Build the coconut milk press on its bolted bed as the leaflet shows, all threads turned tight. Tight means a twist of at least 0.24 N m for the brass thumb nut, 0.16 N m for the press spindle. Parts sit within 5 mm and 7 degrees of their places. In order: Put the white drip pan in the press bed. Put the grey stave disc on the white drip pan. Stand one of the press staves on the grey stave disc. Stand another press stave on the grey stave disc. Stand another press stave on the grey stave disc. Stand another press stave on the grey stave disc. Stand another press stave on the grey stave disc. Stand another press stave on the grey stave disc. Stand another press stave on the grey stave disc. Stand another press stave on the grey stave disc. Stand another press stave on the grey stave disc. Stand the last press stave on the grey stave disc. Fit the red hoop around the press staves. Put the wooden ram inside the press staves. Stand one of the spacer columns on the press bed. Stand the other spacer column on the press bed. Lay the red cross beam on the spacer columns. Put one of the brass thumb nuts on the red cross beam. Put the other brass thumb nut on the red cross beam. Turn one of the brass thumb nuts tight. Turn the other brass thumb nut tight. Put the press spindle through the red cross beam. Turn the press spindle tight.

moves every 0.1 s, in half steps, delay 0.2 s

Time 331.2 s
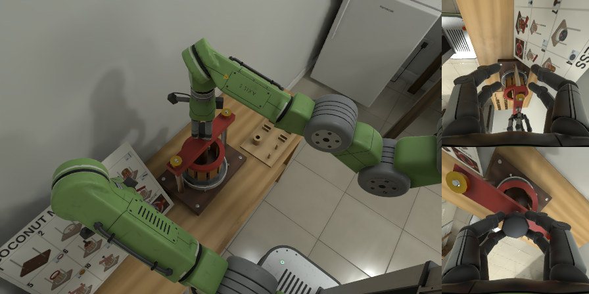C558 R496663368500600500505500600032t518476647i518524647m482524646r482476646e566613337 L458658307508596527421489560050t519533646i518467646m482466646r482533646e517627257

R504498499500592500500t500530484i500458476r500542476
R502498500500610500500t499527487i500461479m500462480r500539479
R502498500500614500500t499525488i500463480m500464481r500536481
R502498500500614502500t498524489i500464482m500465482r500535482
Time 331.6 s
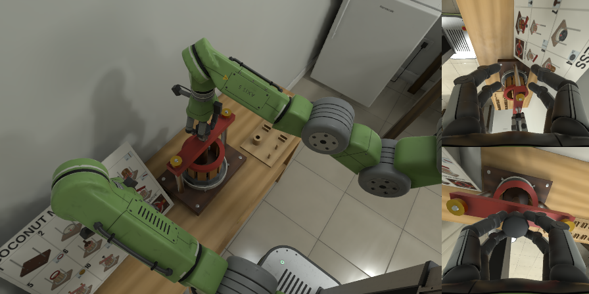C558 R496663368500600499552500586025t520480645i518521646m482521646r482479646e565615337 L458658307508596527421489560050t519533646i518467646m482466646r482533646e517627257

R502498500500614500500m500466483r500534483
R502498500500614500500t499523490i500465483
R502498500500614500500t499523490m500467484e496512503
R504498499500614500500
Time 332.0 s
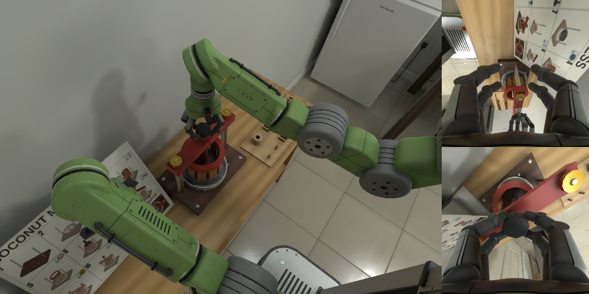C558 R496663368500600499598500521026t519480646i518522646m482521646r482479646e564620338 L458658307508596527421489560050t519533646i518467646m482466646r482533646e517627257

R504498499500614500500e496502503
R502498500500614500500i500466483r500533484e496500503
R504498499500614500500e496498501
R504498499500616500500e496500503
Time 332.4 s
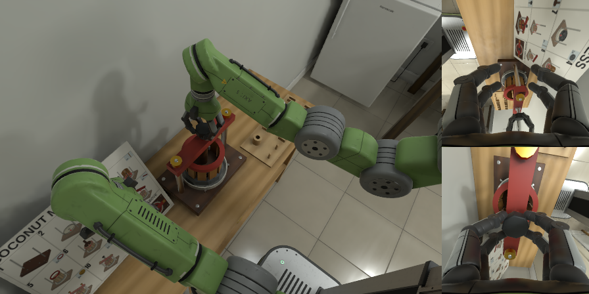C558 R496664368500600500582500443026t520480646i518522646m482521646r482479646e564623338 L458658307508596527421489560050t519533646i518467646m482466646r482533646e517627257

R502498500500614500500t498522490i501467484m501468485r501533484e496496503
R504498499500614500500e496498503
R504498499500614500500e496500503
R504498499500614500500e496500503
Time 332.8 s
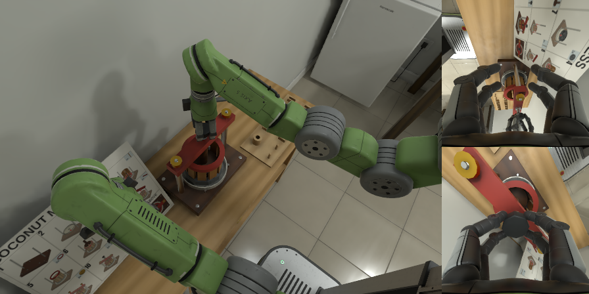C558 R496664368500600500514500401026t519480646i518522646m482521646r482479646e564623338 L458658307508596527421489560050t519533646i518467646m482466646r482533646e517627257

R504498499500614500500e496498503
R504498499500616500500t499523490i501466484m501467484r501533484e496500503
R504498499498614500500e495498503
R502498500498614500500e498498502
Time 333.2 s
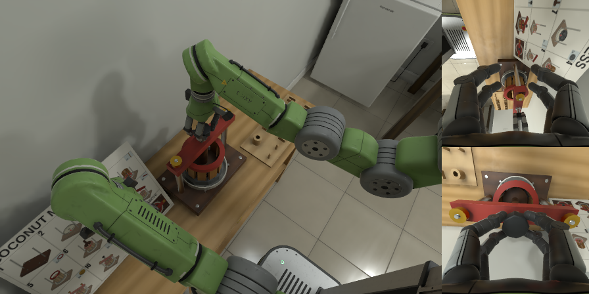C558 R496664368500600500437500422026t519480646i518522646m482521646r482479646e564623338 L458658307508596527421489560050t519533646i518467646m482466646r482533646e517627257

R502498500500614500500
R504498499500614500500e495506503
R504498499500616500500i501467484m501468485r501533484e496500503
R502498500500614500500e496496503
